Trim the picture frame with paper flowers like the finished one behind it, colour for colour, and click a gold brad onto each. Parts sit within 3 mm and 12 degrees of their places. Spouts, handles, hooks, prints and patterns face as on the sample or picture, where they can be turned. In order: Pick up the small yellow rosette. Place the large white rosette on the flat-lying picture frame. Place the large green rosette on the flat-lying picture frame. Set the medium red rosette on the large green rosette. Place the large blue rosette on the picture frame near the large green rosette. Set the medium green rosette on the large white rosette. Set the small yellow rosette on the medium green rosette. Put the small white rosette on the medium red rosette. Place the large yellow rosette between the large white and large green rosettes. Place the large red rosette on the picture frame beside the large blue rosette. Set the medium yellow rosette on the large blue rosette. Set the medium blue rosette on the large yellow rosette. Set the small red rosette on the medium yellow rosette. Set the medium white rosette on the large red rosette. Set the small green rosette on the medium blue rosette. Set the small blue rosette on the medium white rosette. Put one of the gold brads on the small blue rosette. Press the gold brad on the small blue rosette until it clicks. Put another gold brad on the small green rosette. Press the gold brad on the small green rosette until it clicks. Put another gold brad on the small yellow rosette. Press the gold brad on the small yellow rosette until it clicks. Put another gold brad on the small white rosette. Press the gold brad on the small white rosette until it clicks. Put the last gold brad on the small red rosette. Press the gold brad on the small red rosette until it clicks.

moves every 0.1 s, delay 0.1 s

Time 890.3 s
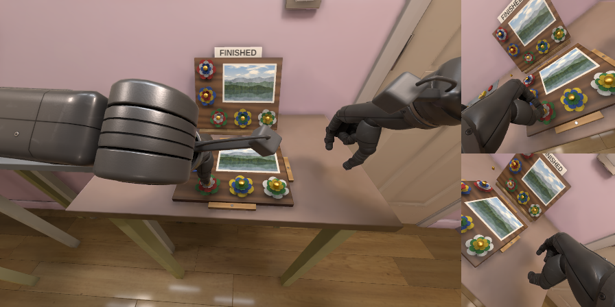C543 R555554313500600500481500598026t515519624i515575626m506543574r490540566l479539560e625531253 L486563307500600504505504400000t515460624i517449625m506455565r490458558l479458552e409520287 E503526

L499496499t501514501i499485501m500501505r500501502l500501503
L498495498t500523500i498476500m500500506r500502507l500501504
L497496497t500522500i499477500m500500506l501503504
Li499486499m500501504l501502503
Lm500501503r500500502l500501503
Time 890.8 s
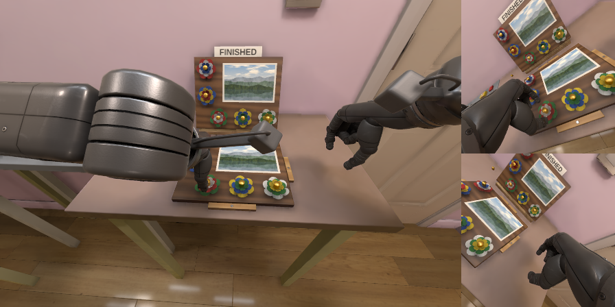C543 R555553312500600500481500598026t515519624i515575626m506543574r490540566l479539560e625531252 L486562306500600504505504400027t515482625i515424626m506456573r490460565l479462557e408519286 E503526

Lt500501500
hold
hold
L499499499500506500500t500494500i500505500e495501497
L500499499500511500500
L499500499500514500500t500494500i500505500
